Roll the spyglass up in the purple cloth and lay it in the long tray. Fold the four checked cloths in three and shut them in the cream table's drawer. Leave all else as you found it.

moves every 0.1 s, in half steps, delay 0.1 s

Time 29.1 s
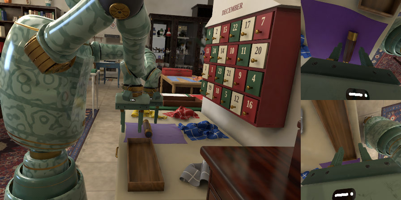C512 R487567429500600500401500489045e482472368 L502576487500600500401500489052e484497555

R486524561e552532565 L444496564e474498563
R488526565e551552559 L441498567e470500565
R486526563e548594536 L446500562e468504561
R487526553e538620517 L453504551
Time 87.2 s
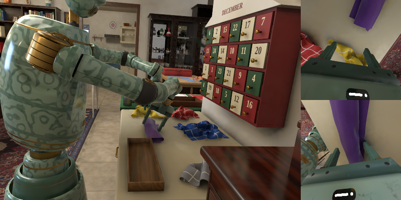C512 R507585495465593496593536511076e493530430 L509577542500600499401500489084e455508593

R498498500502500484500
hold
hold
R496500498
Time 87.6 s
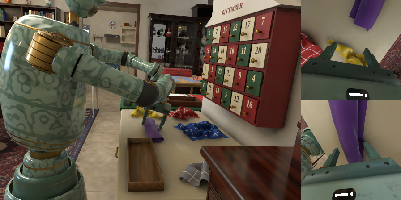C512 R507585496474596497596526511076e493531429 L509577542500600499401500489084e455508593

hold
R496498498500500498492
R496492498500500496500
R496484498501500494500
R496468500501500488500
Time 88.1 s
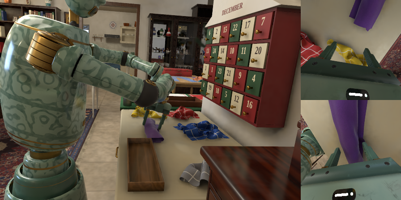C512 R507584495475597497596525511068e494530428 L509577542500600499401500489084e455508593

R494456499502500484500
R496456500502500480500
R498464500502498480500
R498474500502490480500
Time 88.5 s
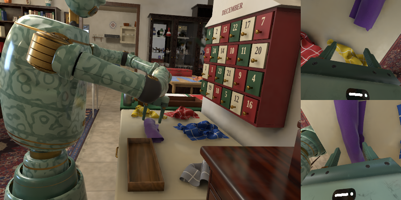C512 R507576495487599498599513511068e496525425 L509577542500600499401500489084e455508593

R500482498498482480500
R500488496496478481500
R500490498496476481500
R500490498496476481500
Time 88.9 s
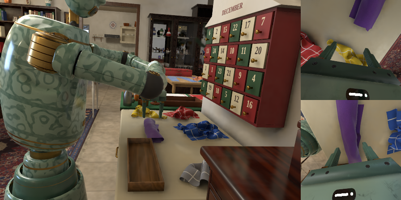C512 R507572495502600497597499524068e497522425 L509577542500600499401500489084e455508593

R500490498496476481500
R500490498497476479500
R500490498498476480500
R500492498498478482500
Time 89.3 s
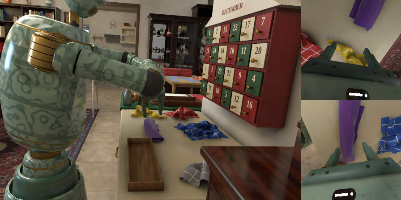C512 R508571495515599495591488539068e497521425 L509577542500600499401500489084e455508593

R502492498496478481500
R502492498497476479500e494522497
R500492498497476479500
R498494498496478481500
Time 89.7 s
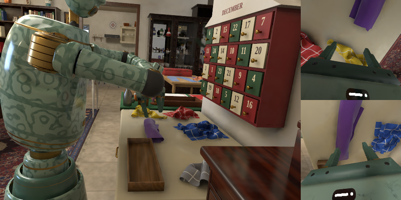C512 R509569494531595498579476556068e497522424 L509577542500600499401500489084e455508593

R500494500496476481500
R500494500498476482500
R498496500498476480500
R498496502497478479500
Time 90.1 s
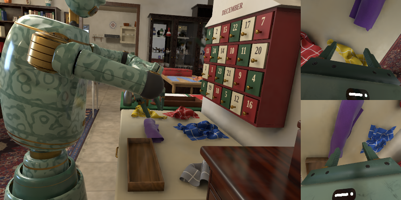C512 R510568494544590502564467569068e497523422 L509577542500600499401500489084e455508593

R498496502494478481500
R498496500490480481500
R496498498487482478500
R496498500485484478500
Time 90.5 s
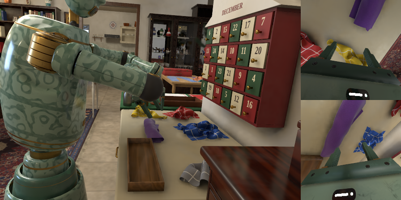C512 R511567494556583505548463580068e497524423 L509577542500600499401500489084e455508593

R496500500484486480500
R496502500484486480500
R496504500485486478500
R494504499485486478500
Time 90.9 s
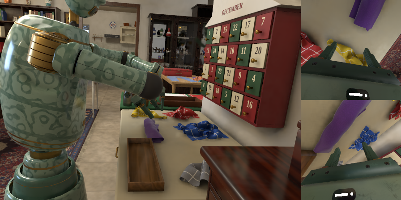C512 R511568494567574503533467589068e496524426 L509577542500600499401500489084e455508593

R494506499484486480500
R496506500484486480500e494518501
R496508500482486480500
R494508499483484478500
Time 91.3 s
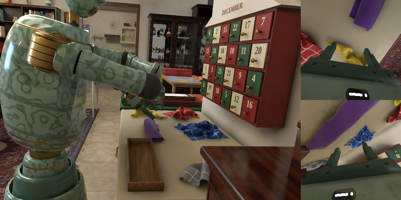C512 R512569495577563502518474595068e495526429 L509577542500600499401500489084e455508593

R494510499485484478500
R494510499485486478500
R494510499485486478500
R494510499485486478500
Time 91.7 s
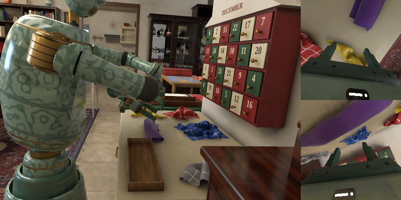C512 R512571495586551505503484599068e494528430 L509577542500600499401500489084e455508593

R494510499484486480500
R494510499482486480500
R492510499484486480500
R490512499492492487500
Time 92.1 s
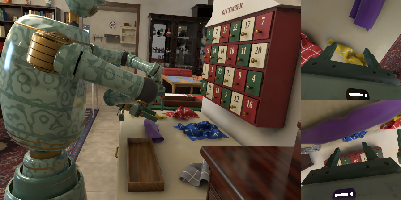C512 R512573496592538510491497600068e493529432 L509577542500600499401500489084e455508593

R490514497
R490518497
R488518497500500500500
R486518496
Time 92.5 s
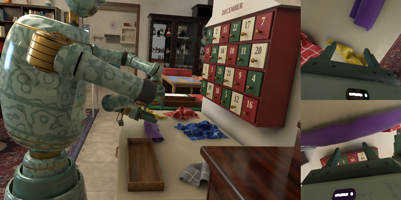C512 R512576496593535511488500599068e492531433 L509577542500600499401500489084e455508593

R487518494
R488514497
R490508497
hold
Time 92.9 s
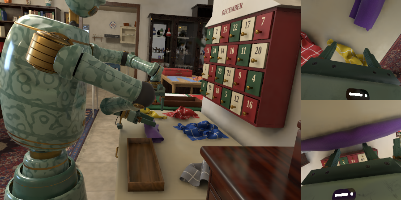C512 R510579496593534511488500599068e491533433 L509577542500600499401500489084e455508593

R492506497
hold
hold
R502508498500500504500
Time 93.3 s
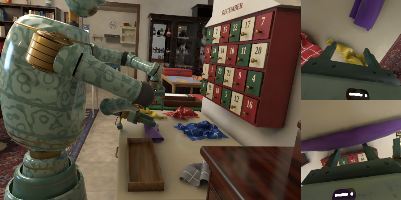C512 R510579496594534511488500599068e491533433 L509577542500600499401500489084e455508593

R514508500499500506500
R520510500
R520508500499502506500
R520508500
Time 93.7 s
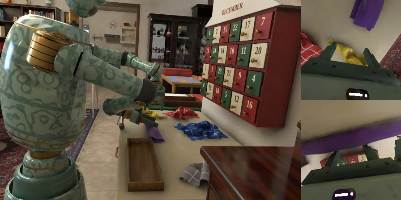C512 R514580496593535511488500599068e492530433 L509577542500600499401500489084e455508593

R520506502500500504500
R520506502500500504500
R520506500500500504500
R520506500500500504500
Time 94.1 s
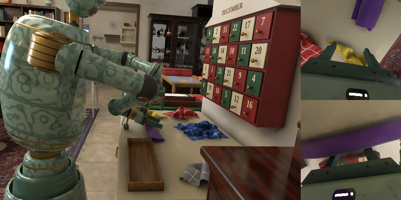C512 R519582497592539511489500599068e494526434 L509577542500600499401500489084e455508593

R520506500500500504500
R520506500500500504500
R520506500500500504500
R518508500500500504500
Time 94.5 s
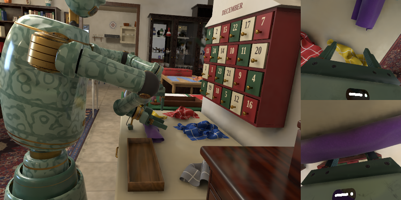C512 R525583497591541511488500599068e494523433 L509577542500600499401500489084e455508593

R518508500500500504500
R520508500500500504500
R520506500
R510504499500500502500
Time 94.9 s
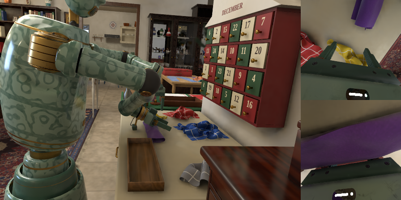C512 R530585498589544511488500599068e495521433 L509577542500600499401500489084e455508593

hold
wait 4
R494502497
hold
hold
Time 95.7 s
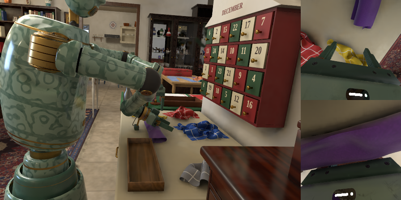C512 R531585498589544511488500599068e495521433 L509577542500600499401500489084e455508593

R496502500
hold
R496498498
R496492498
R496482498
R496472498
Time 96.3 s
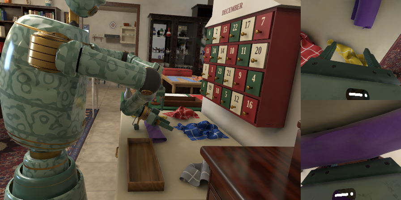C512 R531583498589544511488500599068e495520433 L509577542500600499401500489084e455508593

R492468497500502496500
R486468498501502488500
R474472497502500482500
R465476494503500478500
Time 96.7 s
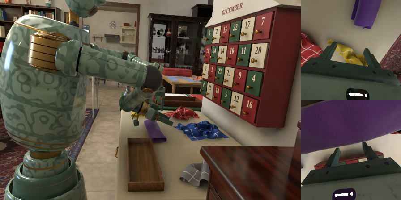C512 R529576498592538511488500599068e496519432 L509577542500600499401500489084e455508593

R463484493502500482500
R468492496502502486500
R478496495
R486500496500500496500
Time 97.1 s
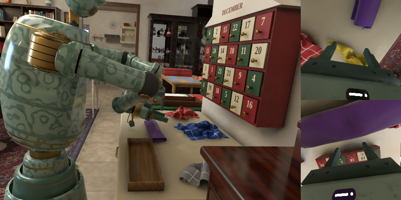C512 R523574497595529511489500599068e494525432 L509577542500600499401500489084e455508593

hold
hold
hold
R494498497502502502510
R493496495505506507500
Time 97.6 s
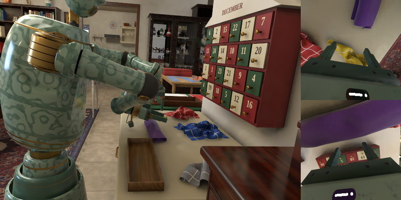C512 R523574497595528511488500599068e494525432 L509577542500600499401500489084e455508593

R491492495511510511500
R489490495516512516500
R487490494518514518500
R487490494518514520500
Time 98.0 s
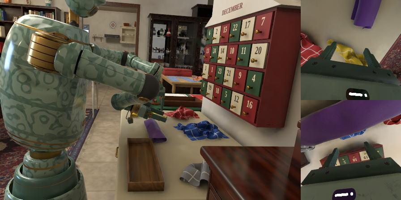C512 R522572496593536508495490599078e494526430 L509577542500600499401500489084e455508593

R487490494518514520500
R487490494520514521500e507486491
R487492494520514521500e507486491
R485492494518514520500
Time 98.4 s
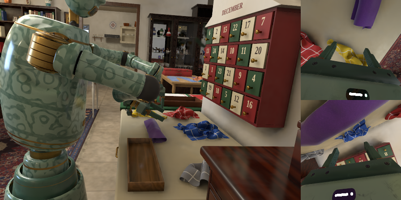C512 R520570496588547505506478597078e495526428 L509577542500600499401500489084e455508593

R485494494518516520500
R484494496518516520500
R484496496518514520500
R484498496518514520500
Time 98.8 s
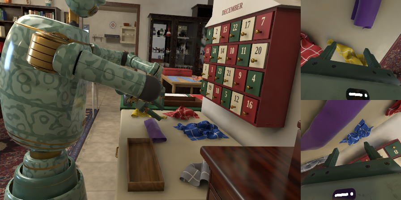C512 R518568495580560503522466591078e496526426 L509577542500600499401500489084e455508593

R486498496520514521500
R484498498518514520500
R484500498518514520500
R484500498518516520500
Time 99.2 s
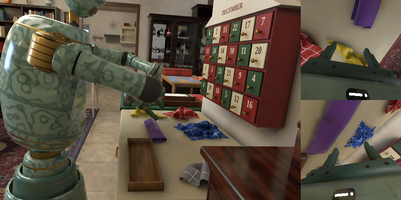C512 R516568495571571505536458583078e496526424 L509577542500600499401500489084e455508593

R484502498518518518500
R484504498514520518500
R484504496512522516500
R484502496512524516500
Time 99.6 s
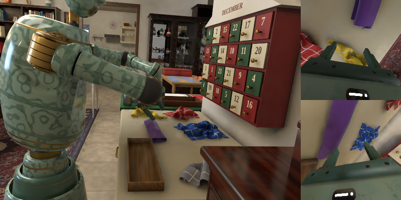C512 R514568495561579505553455572078e496527423 L509577542500600499401500489084e455508593

R484504498510524515500
R484506498510524515500
R484506498510524515500
R484506496510524515500
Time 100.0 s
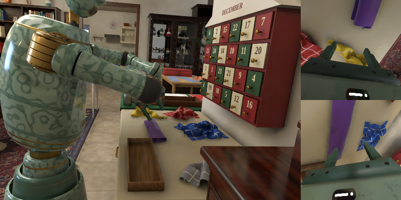C512 R512570495553585502569456557078e496526424 L509577542500600499401500489084e455508593

R484508498510524517500
R484510498512524518500
R484510498512524516500
R486510498510524515500
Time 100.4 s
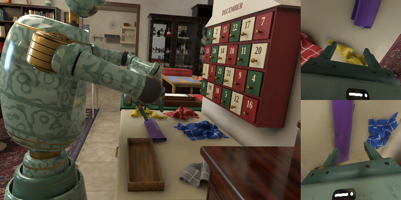C512 R509572494543591501583461541078e496527423 L509577542500600499401500489084e455508593

R484512500510524515500
R484514500510524515500
R484514500510524515500
R486512500510522513500
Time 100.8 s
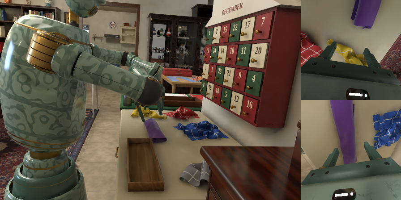C512 R507574494532595501592468522078e495528423 L509577542500600499401500489084e455508593

R488510501509516511500
R490508499505510507500
hold
hold
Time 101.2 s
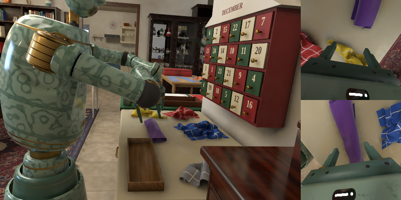C512 R505577495526597503596474510078e495530422 L509577542500600499401500489084e455508593

hold
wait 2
R498496502
hold
hold
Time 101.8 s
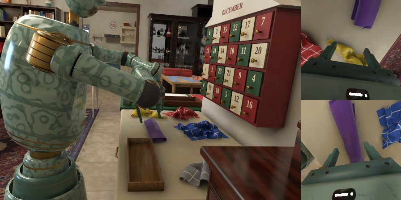C512 R506576495526597503596474511078e495530422 L509577542500600499401500489084e455508593

hold
R496504500
R498508500
R502516500
R504522500500498500500
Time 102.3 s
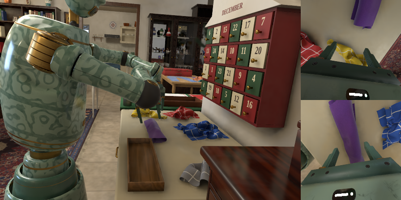C512 R506577495526597503596474511078e495531422 L509577542500600499401500489084e455508593

R504526500
R506528501500498500500
R506528501
R504526500500498500500
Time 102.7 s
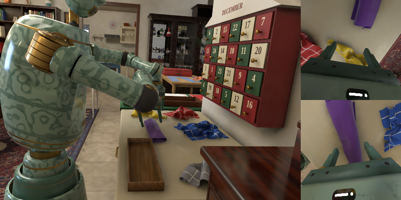C512 R508583495525597503596474512078e493535422 L509577542500600499401500489084e455508593

R502518500
R500512500
hold
hold
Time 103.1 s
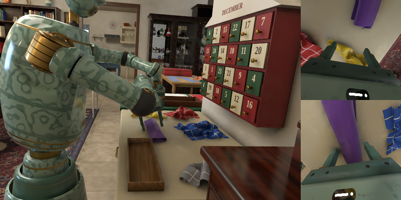C512 R509587495525597503596474513078e492537421 L509577542500600499401500489084e455508593

hold
R496498498500500500460
R496500498500500500460
R496500500500500500460
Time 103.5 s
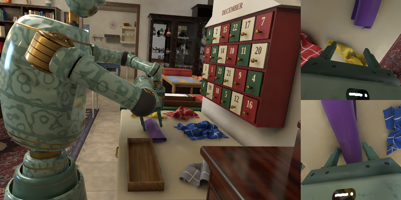C512 R509587495525597503596474513041e492537421 L509577542500600499401500489084e455508593

R496500500500500500490
R496498500500500500490
R496498500500500498490
R496500500500500498490
R496500500500500500500
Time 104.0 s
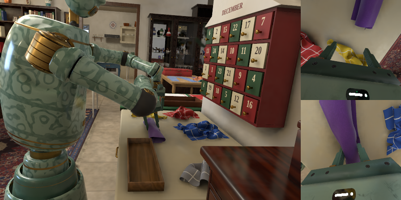C512 R509587495526596503596474513039e492537421 L509577542500600499401500489084e455508593

hold
hold
hold
R496494500
R496486498500500502500
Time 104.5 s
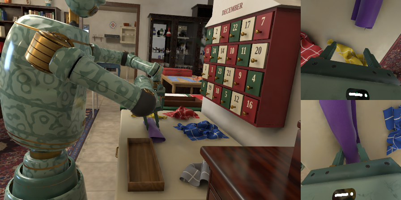C512 R509587495526597503596474513039e492537421 L509577542500600499401500489084e455508593

R496474498
R496466498500500504500
R496464498499500506500
R497464496499500506500
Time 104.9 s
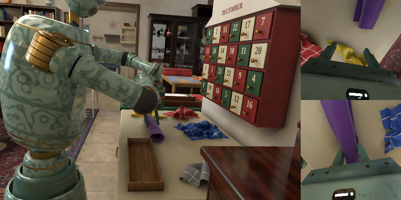C512 R509582495523597503596476513039e494533421 L509577542500600499401500489084e455508593

R497470490499500506500
R498474482499500506500
R500478464499502508500
R505478444499502508500
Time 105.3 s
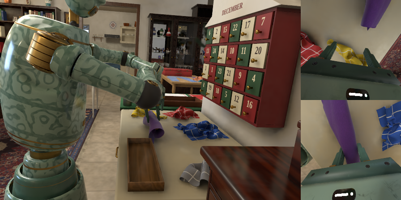C512 R509576492519598503597481513039e496529417 L509577542500600499401500489084e455508593

R507482428499500508500e503504440
R508484418497500508500e500506432
R508488416497502508500
R508492416497502508500
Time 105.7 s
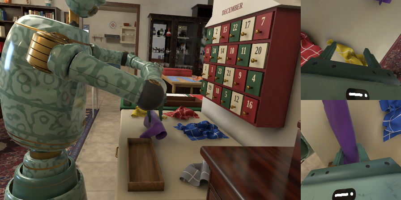C512 R511572477513599502598487513039e497527402 L509577542500600499401500489084e455508593

R506496416497500508500
R507500414499500508500
R507500412499502508500
R507500410497502508500e474512436
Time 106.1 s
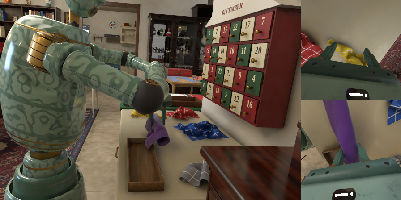C512 R513572459507600501599493512039e493526385 L509577542500600499401500489084e455508593

R507500412497502508500
R507500412497500508500
R506500416499500508500
R506498422499502508500
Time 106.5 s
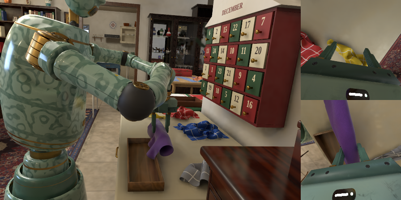C512 R515572441501600500599499512039e486525371 L509577542500600499401500489084e455508593

R502500432497502508500
R498502437497500510500
R487508444499500510500
R476512451499500510500
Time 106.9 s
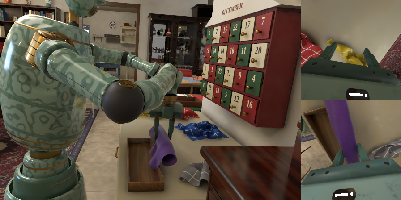C512 R515572427494600499599506511039e480524361 L509577542500600499401500489084e455508593

R468514468499500512500
R464516485498500514500
R463516493496500514500
R460516495496500516500
